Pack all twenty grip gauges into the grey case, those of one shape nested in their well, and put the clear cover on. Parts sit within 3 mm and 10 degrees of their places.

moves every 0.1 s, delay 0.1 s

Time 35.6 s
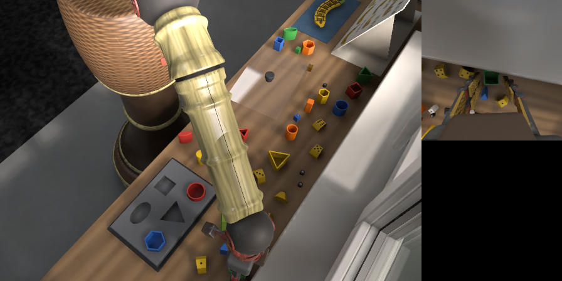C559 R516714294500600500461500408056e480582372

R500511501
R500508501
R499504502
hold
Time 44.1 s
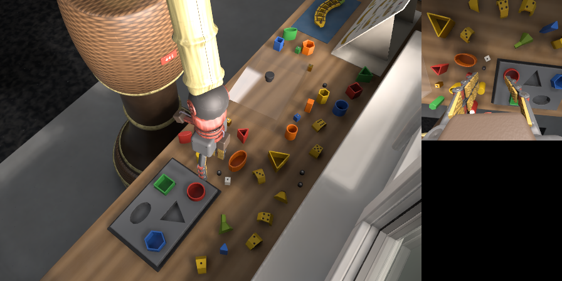C559 R500704357500600500455500411068e477539395

R552496512500492499500
R552498512500492499500
R551500512500492499500
R551502512500492499500
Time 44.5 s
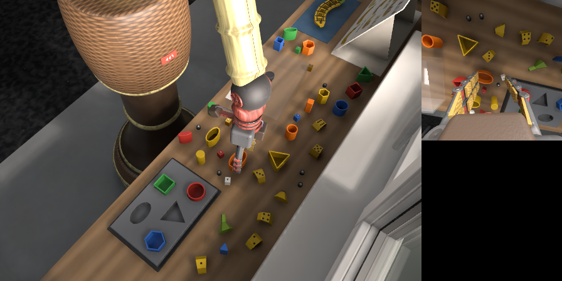C559 R522703362499600499466499406068e490541401

R549504512501493499500
R546506510501493499500
R536510509500494499500
R525513506500496499500
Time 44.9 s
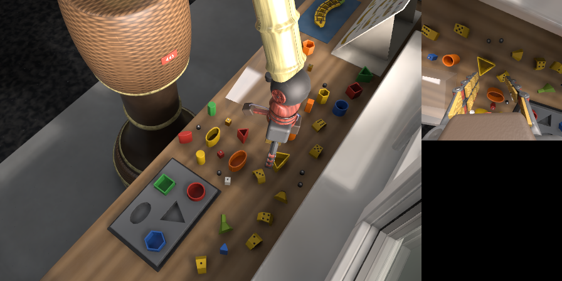C559 R542706367499600500476500403067e501546405

R514513503500498499500
R505513501
R499511500
R497507500
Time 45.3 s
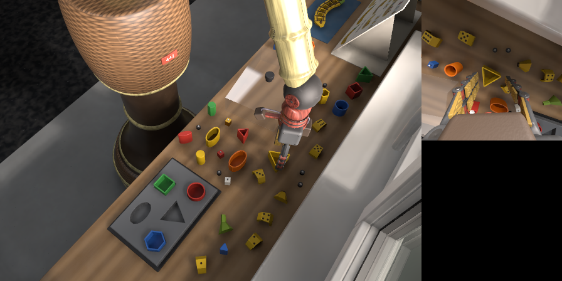C559 R548712369499600500478500402067e507553406

R498502500
R499500500
hold
hold
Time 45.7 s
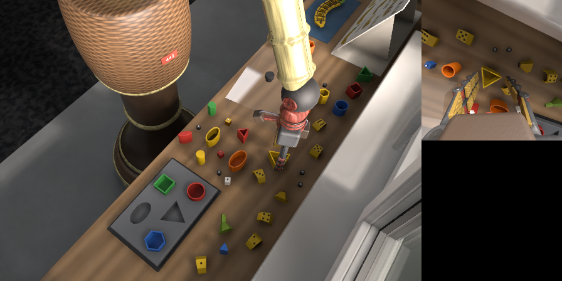C559 R547714368500600500478500402068e507555405

hold
hold
hold
R498498500
hold
R498498500
R498498500
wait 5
R499503500
R499508500
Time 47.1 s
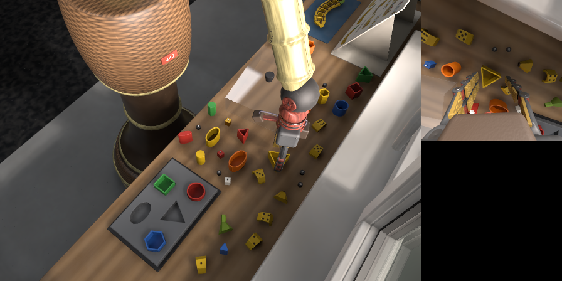C559 R547714368500600500478500402067e507555405

R499512501
R499511500
R498509501
R499504500
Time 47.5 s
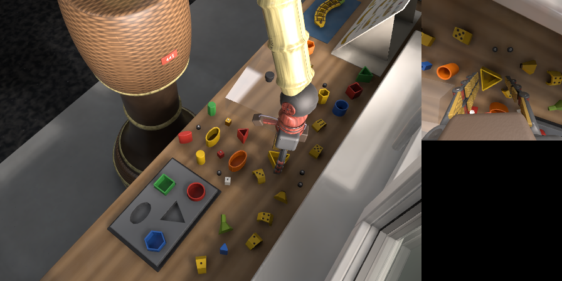C559 R547719368500600500478500402068e508558404

hold
hold
R499498500500500500460
R499498500500500500460
R499499500500500500460
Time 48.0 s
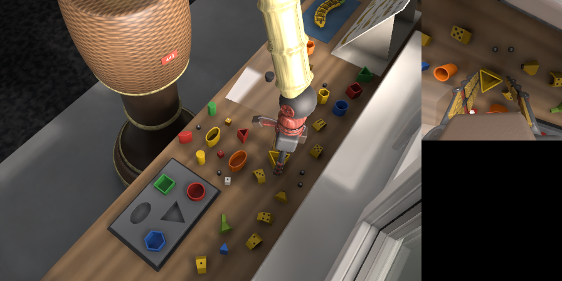C559 R547720368500600500478500402068e508560404

hold
hold
R498498500500500499460
R498498500500500499460
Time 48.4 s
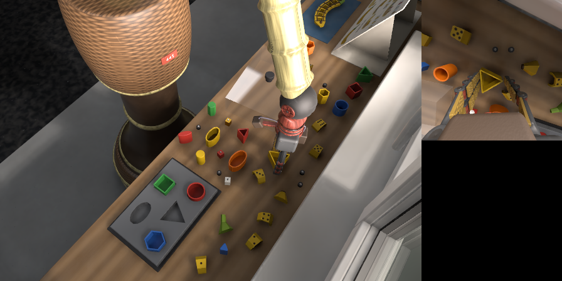C559 R547720368500600500478500402059e508560404

R498498500500500500490
R499498500500500500490
R500498500500500500490
R499497500
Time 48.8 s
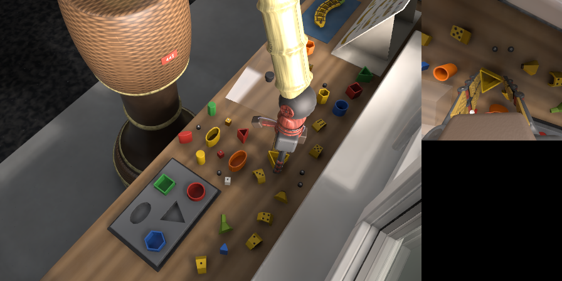C559 R547720368500600500478500402054e508560404

R499489500
R498480500
R497472499
R493470498500502500500
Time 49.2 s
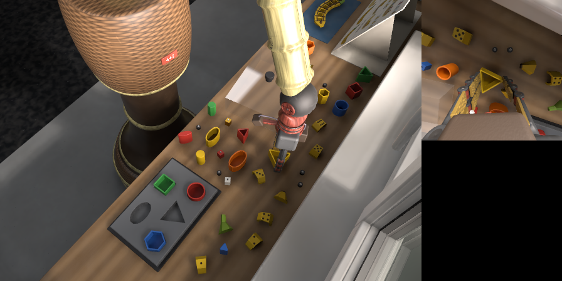C559 R547717368500600500478500402054e507557405

R484473492500506500500
R472479486501510500500
R461484481501513500500
R455486477500515501500
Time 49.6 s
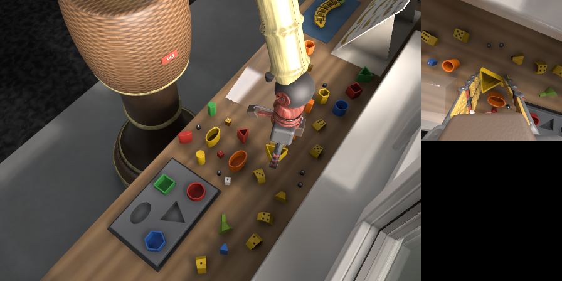C559 R541706365500600500471500404054e502548405

R452488476500516501500
R452491476500517501500
R452493476500517500500
R451495476500517501500
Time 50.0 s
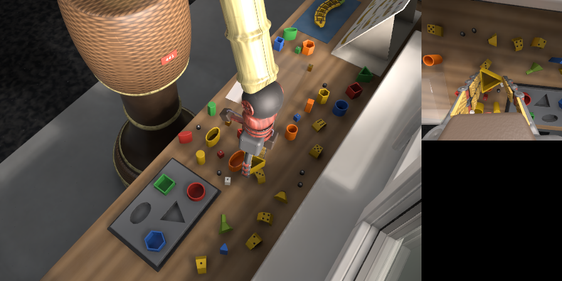C559 R523702355501600500450500413054e490543399

R451495475499517501500
R452497475499516501500
R452499475500516500500
R452500476500517501500
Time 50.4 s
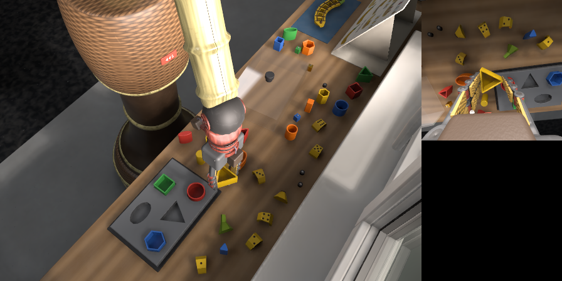C559 R503701345500600500431500428054e477541392

R452502476500517501500
R453504476499517501500
R456506478499515501500
R461509481499514501500
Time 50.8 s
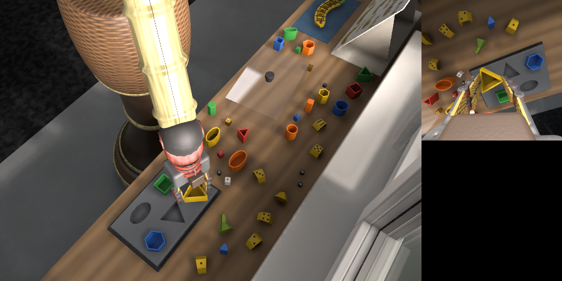C559 R483702334500600501416501446054e465543385

R471512486499510500500
R481513491500507500500
R491513497
R497512500499501501500
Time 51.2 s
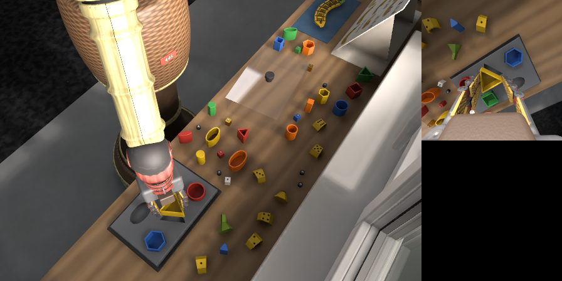C559 R470707327501600501408501460054e457548380

R500509502
R500505501
hold
hold
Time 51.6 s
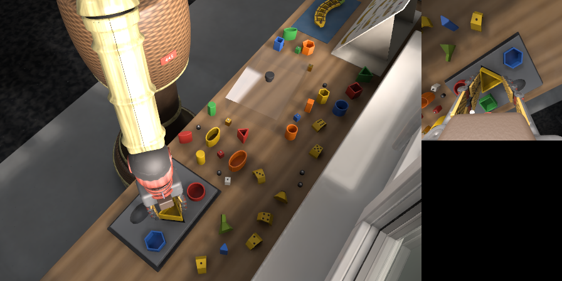C559 R470712327500600500408500461054e457552379

hold
hold
R501498502
hold
R501498502
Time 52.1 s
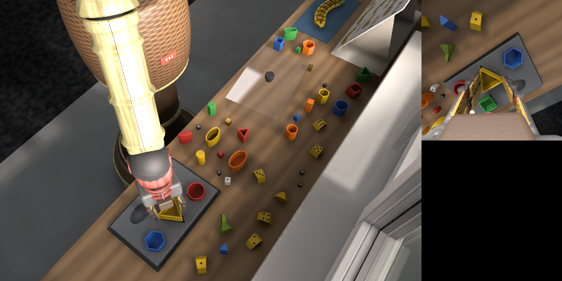C559 R469712327500600500408500461054e457552379

R502498503
hold
hold
hold
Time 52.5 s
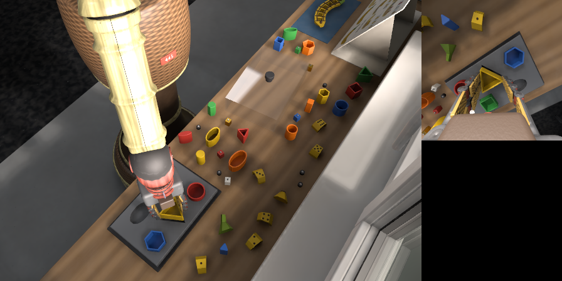C559 R470712327500600500408500461054e458552379

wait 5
R499498501
hold
hold
R500498501
hold
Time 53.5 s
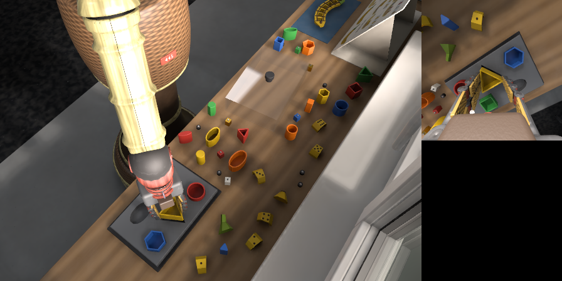C559 R470712327500600500408500461054e457552379

hold
R500500501
R500502500
R500505500
R500506501
R500507502
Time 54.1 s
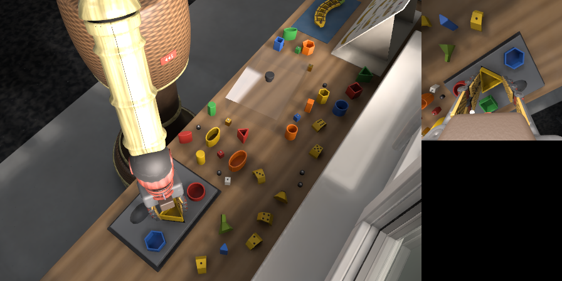C559 R470714327500600500408500461054e458553378

R500508501
R500507501
R500504501
R500500501
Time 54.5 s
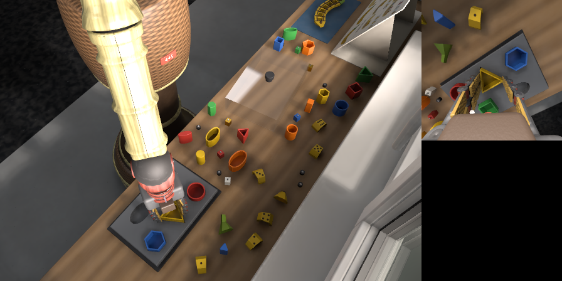C559 R470718327500600500408500461054e458557377

hold
hold
R500499501500500500511
hold
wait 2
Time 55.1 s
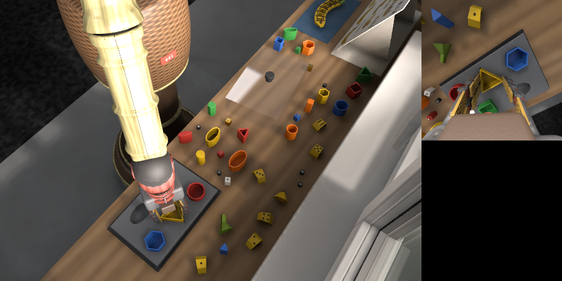C559 R470718327500600500408500461054e458557377

hold
hold
hold
hold
R500493501
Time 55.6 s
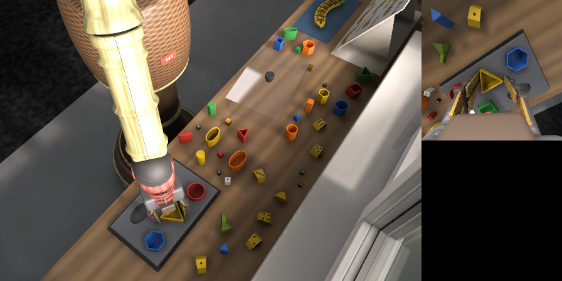C559 R470718327500600500408500461065e458557377

R500484501
R504477504500503500500
R511475511500507500500
R519478519500512500484
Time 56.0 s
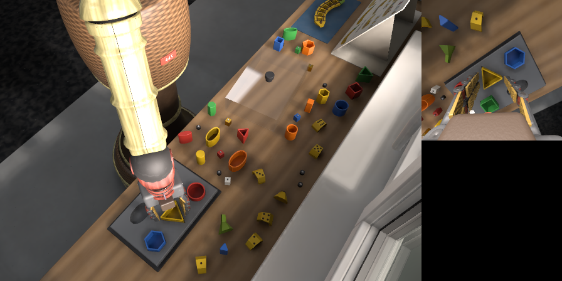C559 R471712328500600500407500464065e458553378

R525482524500516500500
R527487526500519500500
R528490527501519500500
R528492526501519500500
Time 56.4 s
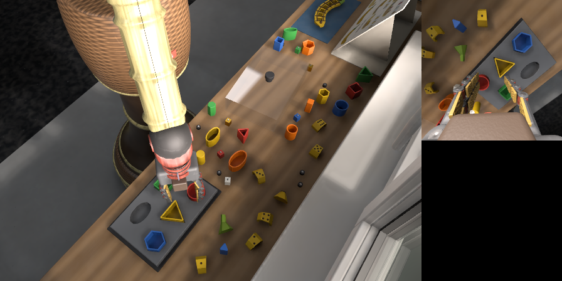C559 R481706337500600499401500486065e464545384

R528493526500519500500
R528494526500519499500
R528495527500519499500
R528497527501519499500
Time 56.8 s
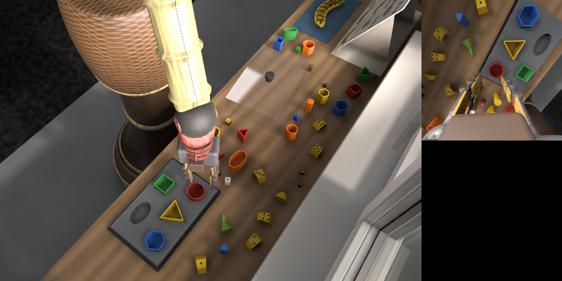C559 R493704347500600499401500514049e472542390

R528498527501519500500
R528499527500519500500
R528500526500519500500
R528502526500519499500
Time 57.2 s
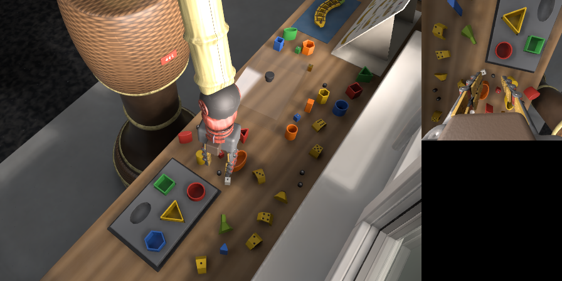C559 R504704358499600500408499540049e480540396

R528505525500519499500
R524509523500517499500
R519512518501514499500
R511513512501509499500
